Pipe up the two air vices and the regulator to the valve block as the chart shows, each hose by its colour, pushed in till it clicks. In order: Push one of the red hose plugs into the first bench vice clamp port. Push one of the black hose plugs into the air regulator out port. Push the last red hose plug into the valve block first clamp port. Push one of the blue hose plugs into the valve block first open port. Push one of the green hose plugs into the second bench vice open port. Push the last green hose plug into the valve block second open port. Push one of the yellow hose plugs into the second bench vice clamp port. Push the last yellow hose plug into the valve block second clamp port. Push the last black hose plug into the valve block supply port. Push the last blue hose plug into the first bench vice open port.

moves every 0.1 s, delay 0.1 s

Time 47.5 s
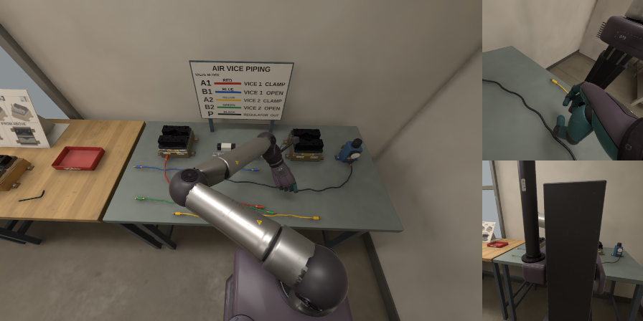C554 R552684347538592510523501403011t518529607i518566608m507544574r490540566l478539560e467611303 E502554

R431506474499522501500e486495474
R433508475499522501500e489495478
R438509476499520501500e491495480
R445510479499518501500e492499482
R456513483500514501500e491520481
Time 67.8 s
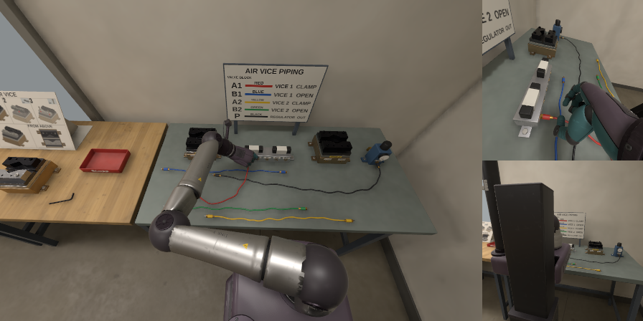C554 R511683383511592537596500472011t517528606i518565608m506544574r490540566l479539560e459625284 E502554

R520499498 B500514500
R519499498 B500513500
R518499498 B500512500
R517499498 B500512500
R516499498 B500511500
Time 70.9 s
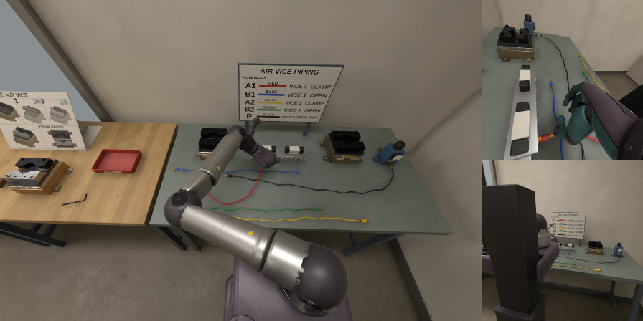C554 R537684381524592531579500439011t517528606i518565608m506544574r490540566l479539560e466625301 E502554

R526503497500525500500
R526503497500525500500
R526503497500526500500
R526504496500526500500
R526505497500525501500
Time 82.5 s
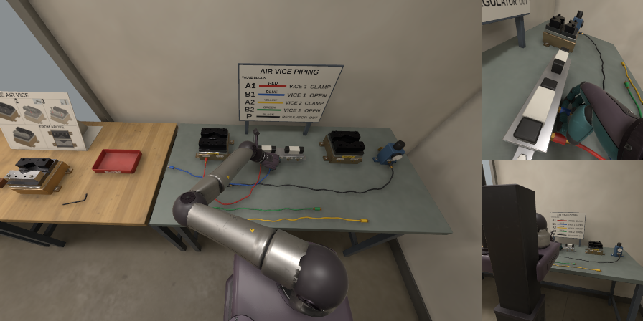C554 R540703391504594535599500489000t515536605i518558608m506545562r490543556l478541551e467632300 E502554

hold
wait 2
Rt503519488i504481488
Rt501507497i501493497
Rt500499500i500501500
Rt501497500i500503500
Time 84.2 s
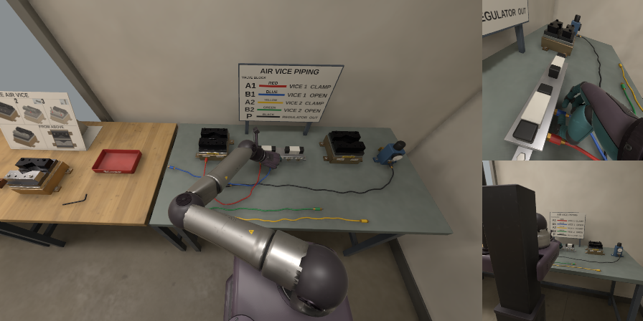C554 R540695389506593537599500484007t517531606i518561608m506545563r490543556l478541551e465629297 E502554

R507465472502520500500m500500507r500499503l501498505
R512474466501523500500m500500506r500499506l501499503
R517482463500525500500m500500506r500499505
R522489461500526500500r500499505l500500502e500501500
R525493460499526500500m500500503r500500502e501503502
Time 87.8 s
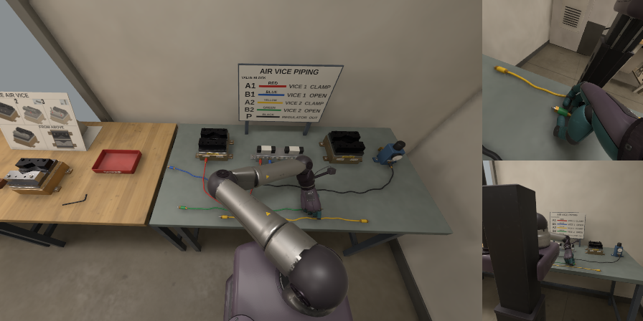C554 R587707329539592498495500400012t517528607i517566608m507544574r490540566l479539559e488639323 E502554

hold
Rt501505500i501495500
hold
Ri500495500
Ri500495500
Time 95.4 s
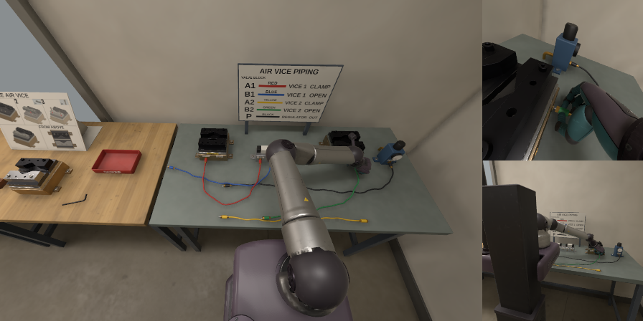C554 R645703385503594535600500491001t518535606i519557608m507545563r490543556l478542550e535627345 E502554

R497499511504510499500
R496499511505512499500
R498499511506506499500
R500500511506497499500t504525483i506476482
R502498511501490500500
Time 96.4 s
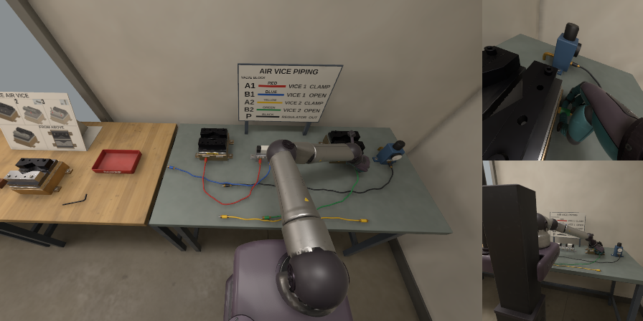C554 R645703388504595531599501486000t514536606i518557608m507545563r490543556l478542550e536628345 E502554

R497499505505505499500
R498499502504498499500
R499499499502493499500
R499499497501492499500
R499499497
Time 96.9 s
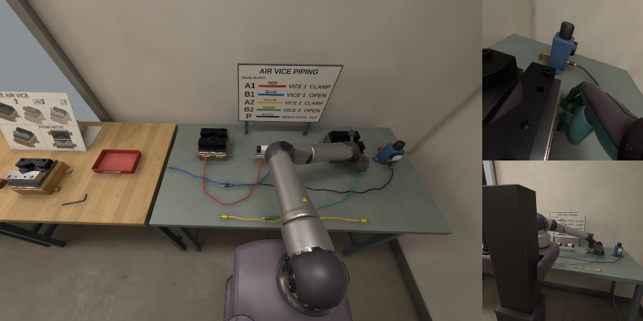C554 R645703387506594534599500483000t515536606i518557608m507545563r490543556l478542550e535627345 E502554

hold
hold
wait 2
Rt504520487i505480486
R499499501t502508496i502491496
R499499501500499501500t500499500i500501500
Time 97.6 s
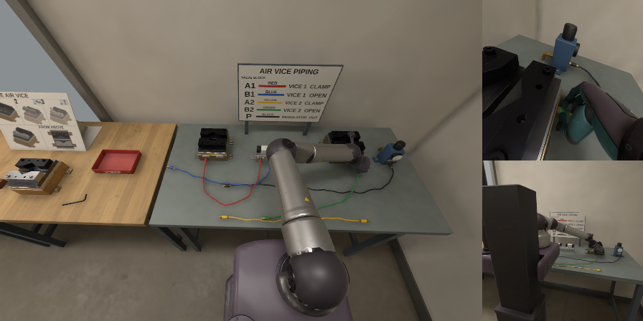C554 R645703387505594535599500486001t516535606i518557608m507545563r490543556l478542550e535625345 E502554

R499498500t500497500i500503500e498502499
R499491499501498500500t500495500i499504499
R499481496503496500500t501492501i499508499m500499505r500500503l500499501
R500469490504492499500t501495500i499507499m500498507r500498506l501498505
R499462485504488500500t501498500i499504500m500498508r500496505l501499504e499464501
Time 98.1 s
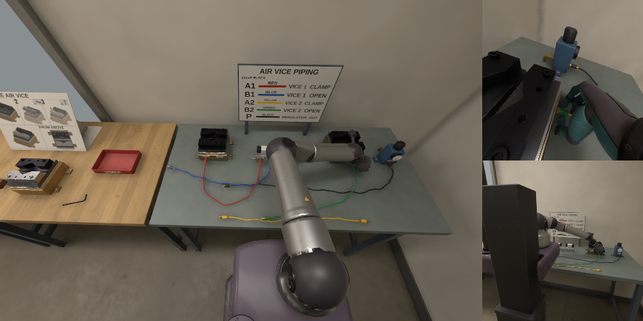C554 R645698386503593537600500491012t516527607i518566608m507544567r490543559l478540552e535621345 E502554

R495462479502484500500m500500506r500498505l501499506e497470500
R488466476501480500500t501501500i500499500m500501504r500500502e493480499
R479474475501476500500m500501503r500500502l501499504e490488499
R471481475501474500500r500500502l500500502e486496498
R464488476501473500500r500500502e484499498
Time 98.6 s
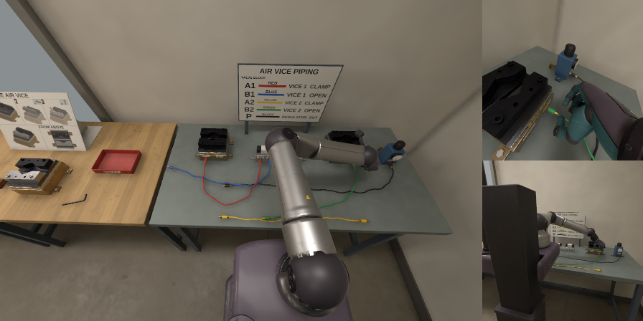C554 R639686378493592538598501517012t517528607i517566608m507544574r490540564l479539559e532613345 E502554

R460492477501473499500r500500502l500500501e484502498
R457493478501473500500e485504498
R456496478500474500500
R454498478500474500500
R453499478500474500500
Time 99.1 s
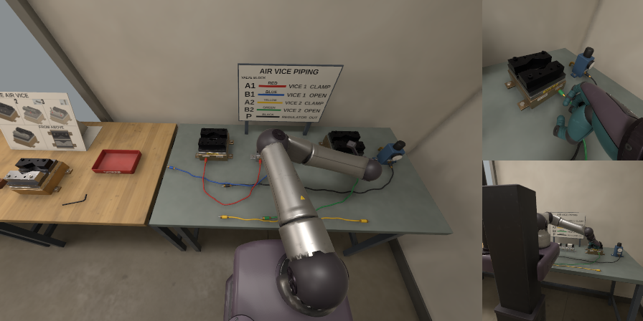C554 R624684370481592534588500548012t517528607i517566608m507544574r490540566l478539560e527614344 E502554

R452499478500473501500
R452500478500473501500e489504498
R451501479500473501500e489507498
R451502479500473501500e487508498
R451502479500473501500e487508498
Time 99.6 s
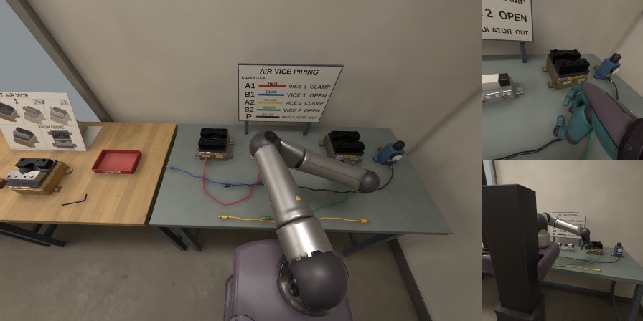C554 R602684361470592525562499578012t517528607i517566608m507544574r490540566l478539560e520616343 E502554

R451503479500473501500
R451504479499474501500
R450505479499474501500e486500497
R450506479499474501500e490486496
R451508480500474501500e494476497
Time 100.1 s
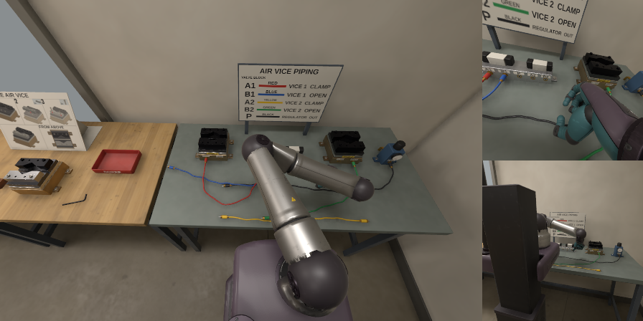C554 R584685353464592513534499594012t517528607i517566608m507544574r490540566l478539560e516617342 E502554

R455509482500476501500e495476497
R460512483499479501500e497478497
R468515486499483501500e497489498
R476516490500487501500
R485513493500491501500
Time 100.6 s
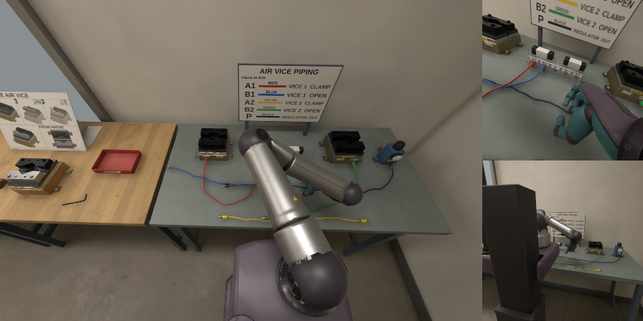C554 R567690346461592501503500600012t517528607i517566608m507544574r490540566l478539560e513609340 E502554

hold
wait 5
R501500499
hold
hold
B497503500
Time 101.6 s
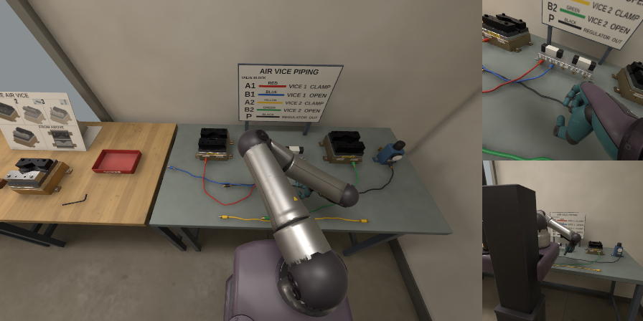C554 R565692345461592500499500600012t517528607i517566608m507544574r490540566l478539560e513610340 E502554

B489510500
R500499499 B477521500
B467530501
B461536501
B459537501
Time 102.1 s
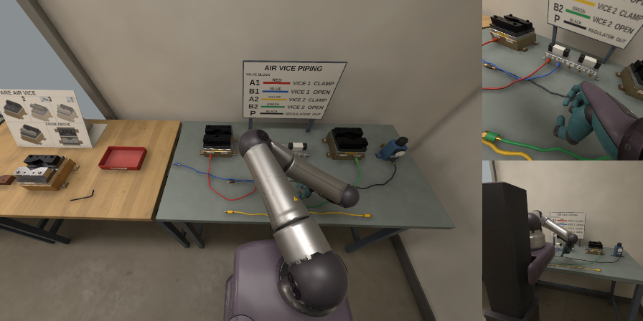C554 R564692345460592500499500600012t517528607i517566608m507544574r490540566l478539560e510610338 E502554

B462534500
B470527500
B480518500
hold
hold
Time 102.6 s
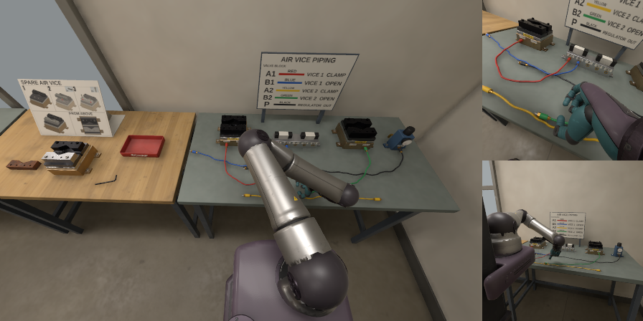C554 R565692346461592500499500600012t517528607i517566608m507544574r490540566l478539560e514610341 E502554

hold
hold
hold
hold
hold
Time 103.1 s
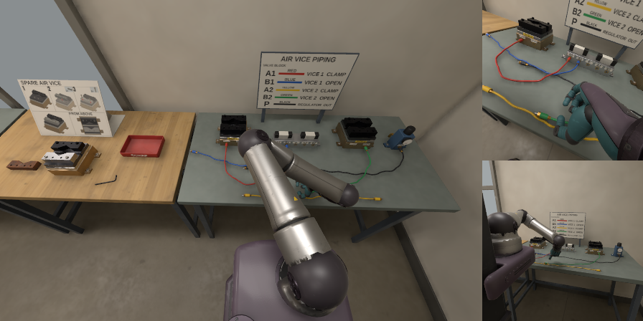C554 R565692346461592500499500600012t517528607i517566608m507544574r490540566l478539560e513610340 E502554

R501500499
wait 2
R494506499
R487513498500499500500
R481521498
R479524497500498500500
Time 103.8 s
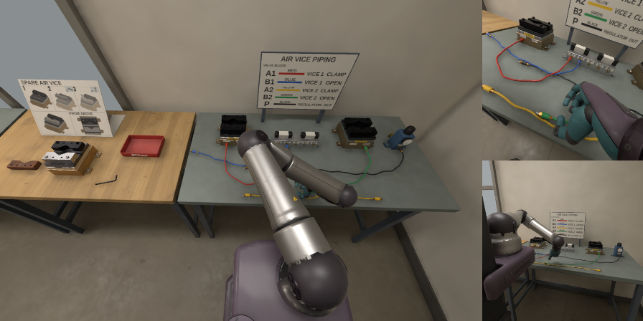C554 R562695346461592499498500600012t517528607i517566608m507544574r490540566l478539560e511611340 E502554

R481524498
R484522498e489511496
R489519498e491512497
R493515499
R496510503500503500500
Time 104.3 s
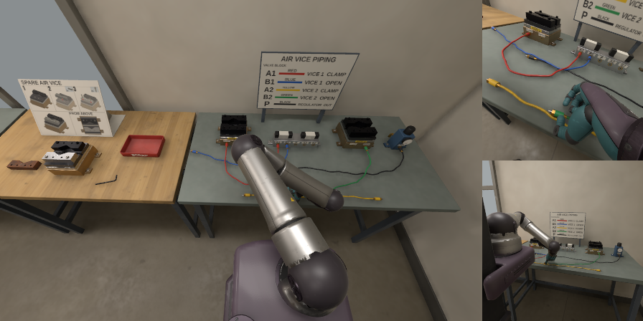C554 R556704345461592499497500600012t517528607i517566608m507544574r490540566l478539560e507615338 E502554

R498505508500507500500
R499501513500509500500
R500500514500510500500
R501502511
R501504506
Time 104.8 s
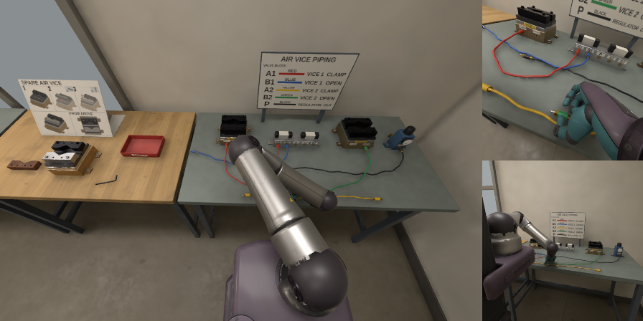C554 R555706349461592502506500600012t517528607i517566608m507544574r490540566l478539560e505613338 E502554

R500506501500502500500
R501507498
hold
R501503498
hold
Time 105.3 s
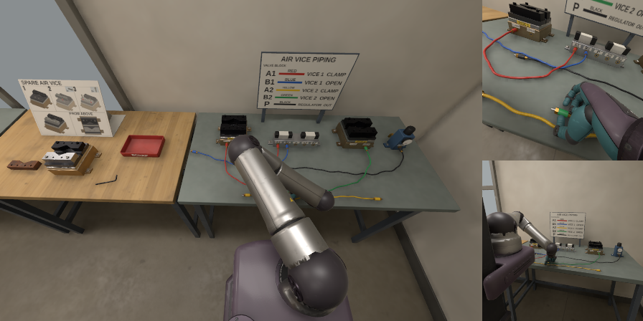C554 R555708350461592503509500600011t518529606i517566608m507544574r490540566l478539560e506614338 E502554

hold
hold
Rt500504500i501495500
hold
Ri500495500
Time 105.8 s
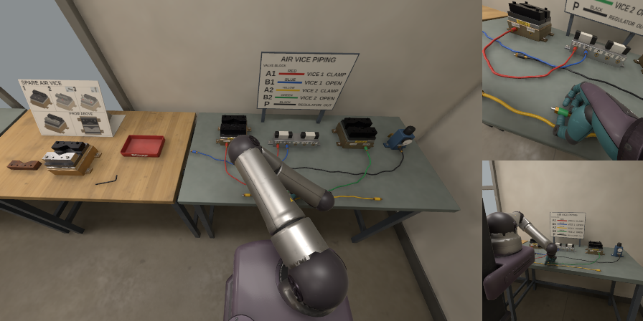C554 R555708350461592503509501600009t518530606i518564608m507544574r490540566l478539560e506614338 E502554

Ri500495500
Rt499503500i500495500
Rt499498500i501495500
Ri501495500
R500501499t500506498i501495498m500500499r500500499l501500499
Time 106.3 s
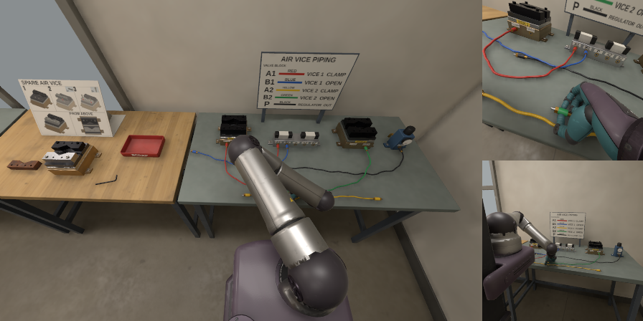C554 R555708350461592503509500600005t518530606i519556608m507544574r490540566l478539560e505614338 E502554

Rt501513495i502491494m500500497r500500497l501500497
Rt501518492i503487491
R500497500501501500500t501517492m500500497r500500497
R501489501501502500500m500500497r500500497l501500497
R504481503501505500500t501516492i503486492m500500497
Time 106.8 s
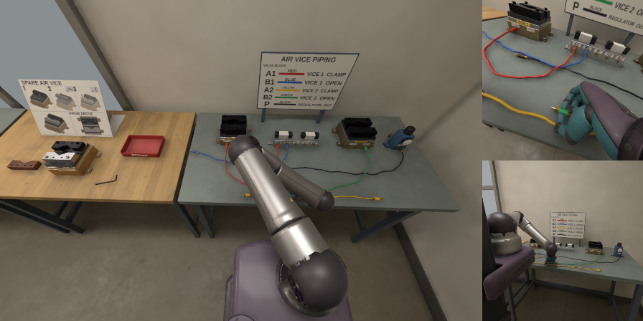C554 R555707350461592504510500599001t519533606i519556608m507544570r490540562l479539556e505613338 E502554

R509473506500509500500t501514493i503487493m500500497r500500497e493478495
R514469511500514500500t500509495i502491495m500500497r500501497l500500498e495471494
R519468516500518500500t500507496i502493496m500500497l500500498e496467493
R523469521500521500500m500500497r500501497l500501498e497466492
R527471524500523500500m500500497e496468491
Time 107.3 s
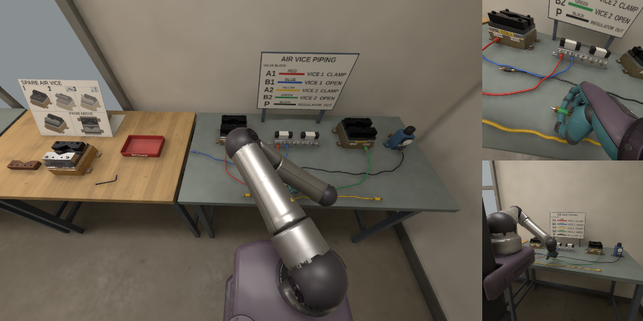C554 R560696355462592511528500596002t518534606i520557609m507544565r490541558l479539553e504601335 E502554

R529474526500524500500r500501498l500501499
R530477527501525500500
R530480528501526500500m500501499r499501499l500501499
R530483529500526500500t500509496i500490494r499501499
R530487530500526499500t501510495i501489493l500501499
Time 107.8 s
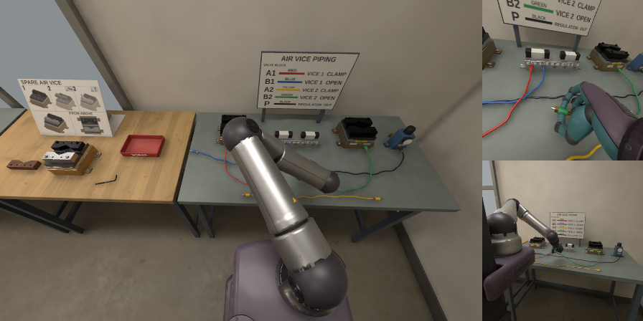C554 R572687367468592523559500581002t518534606i519557608m507545563r490542556l478541551e503590332 E502554

R530490530500526499500t501512494i502488492
R529493531500526499500t501513493i503486492r500501500
R529495532500526500500t501515492i501485491
R529498532500525500500i502485490
R529501533500525499500t502516491
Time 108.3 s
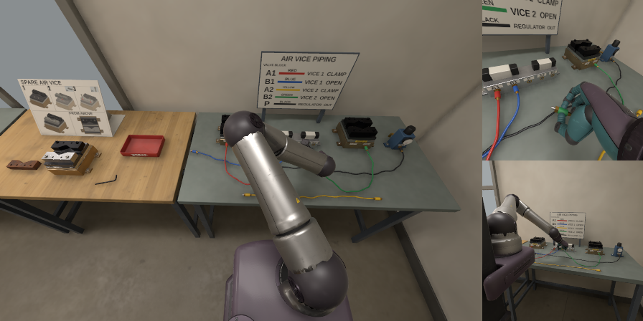C554 R583684379476592532581501558002t518534606i519556608m507545563r490543556l478542551e505586331 E502554

R528505533500526499500
R527508533500526499500
R526512532500526499500
R525517531500525499500
R522521529501523499500
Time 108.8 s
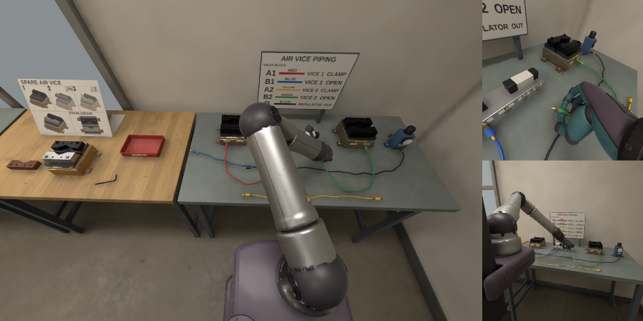C554 R595688393491592538597501523002t518534606i519556608m507545563r490543556l478542551e518581334 E502554

R518527526501521500500
R513530520500519500500t501514493i502487492
R508531515500515500500t501509496i501491495r500500499
R504525509500511500500t501507497i501493496
R502516504e504516507
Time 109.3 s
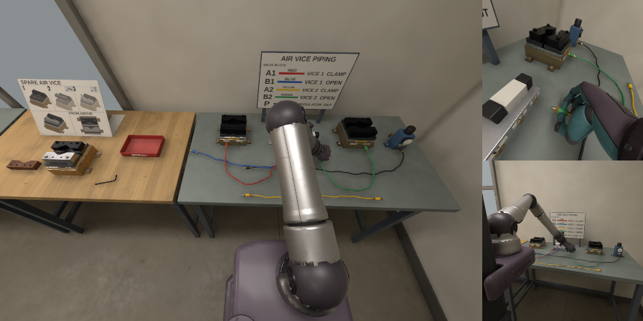C554 R600700402500592539600500498002t518534607i519556608m507545563r490543555l478541551e532586339 E502554

hold
hold
hold
R500500499
hold
R501501502498501500500
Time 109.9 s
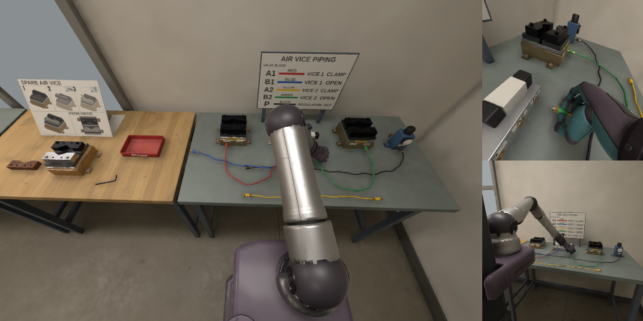C554 R601702402501592539600500496002t519534607i519557608m507545563r490543555l478541550e532588340 E502554

R502501508494504500500
R503500515493505500500
R503499520494504501500
R502499520
R501499517
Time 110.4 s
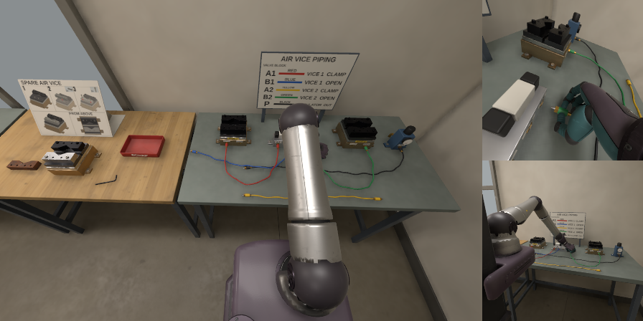C554 R601703407503594533600500492002t519534607i519557608m507545563r490543555l478541550e540588340 E502554

R500499514500501500500
R499499511500503500500
R500499508
hold
R499499502501501500500t501509496i501491495
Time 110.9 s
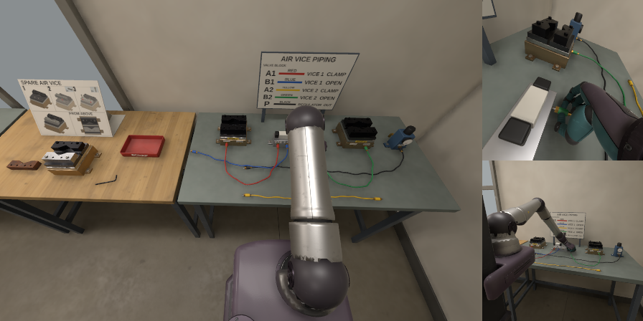C554 R601703412503595532599500489002t518534606i519557608m507545563r490543555l478541550e545590341 E502554

R499499502t502510495i502489494
Rt502512494i502488493
Rt503513493i503486492
Rt503515492i500485490
Ri499484489
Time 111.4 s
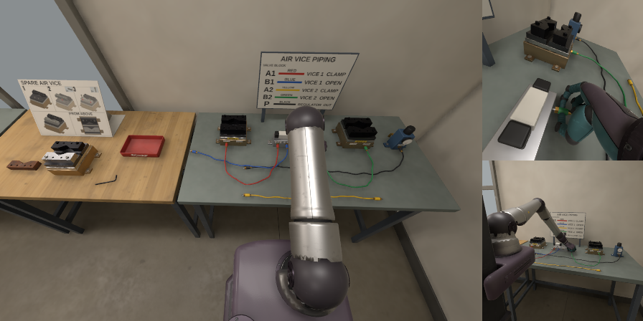C554 R601703412504595532599500488002t517534606i519556608m507545563r490543555l478541550e545591341 E502554

Rt504516491
Ri503485491
Rt504519489i504482488r500500501
R500499502500501500500t505525484i506478483
R500499504500502500500t505525483i506477482
R500499507501504500500t505526483i506476482
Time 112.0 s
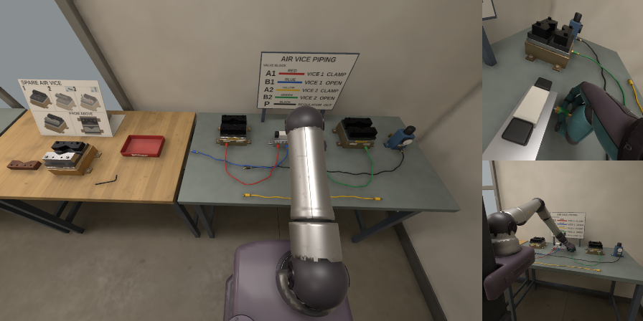C554 R601703413504595532599500488001t518534606i519556608m507545563r490543556l478542551e545591342 E502554

R499499509502506500500
R498499511504510500500
R498500511506511499500
R499500511507503499500e498507502
R501499510506494500500t505525483i506476481r500500499e503499500
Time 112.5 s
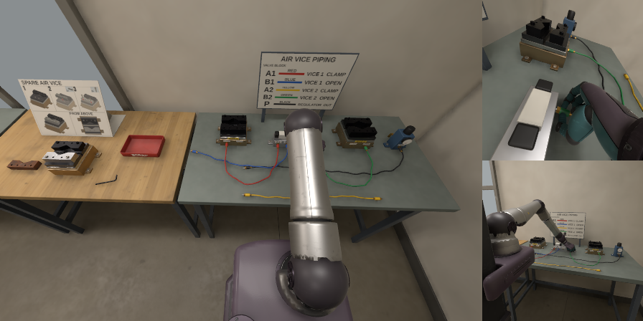C554 R601703414508594534598500478001t516535606i518556608m507545563r490543556l478542551e544594343 E502554

R503497511500488501500e512496499
R503496511493489501500e520497498
R501495510489496501500e522503500
R498495508489504501500e517509501
R497497507496509501500
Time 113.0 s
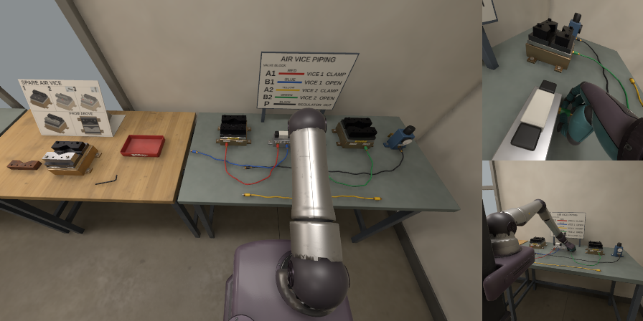C554 R602703416505595531599500485001t514535606i518556608m507545563r490543556l478541550e549593343 E502554

R496498506503509500500
R497499504505503500500
R499499501504497500500
R499499498502494500500
R499499497501493500500
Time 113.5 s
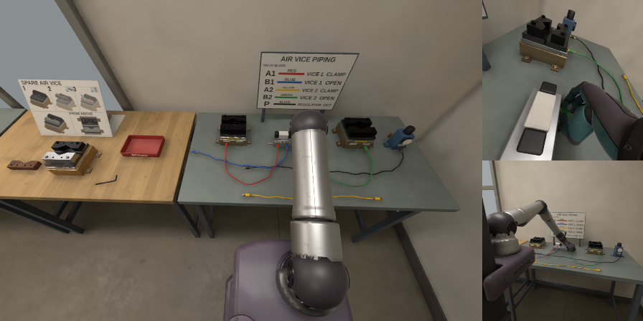C554 R601703415507595531598500479000t513535606i518556609m507545563r490543556l478541550e548593342 E502554

R499499497
hold
hold
hold
Rt506524484i506477482
